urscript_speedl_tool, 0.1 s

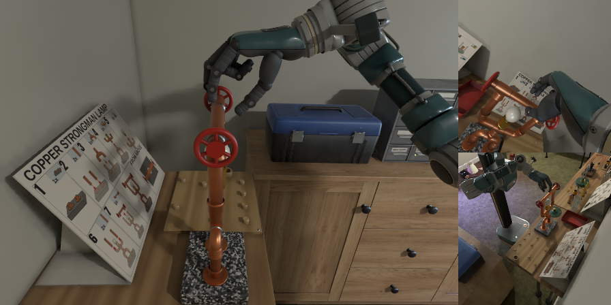R 2 127 421, -45 89 0, -89 -45 -3, 32, tips 16 23 125, 22 70 126, 6 70 126, -10 40 66, -22 39 59. Base. Camera 1327, 1 46 89, 100 -3 0

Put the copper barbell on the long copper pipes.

speedl(in_tool([-0.109, -0.026, -0.109, 0.00, 0.00, 0.00]), a=5)
rq_move(101)
set_thumb([-0.003, -0.030, -0.010])
set_index([0.002, 0.035, -0.010])
set_middle([0.001, 0.045, -0.010])
set_ring([0.000, 0.000, 0.000])
set_little([0.000, 0.000, 0.000])
set_base([0.000, 0.000, 0.00])
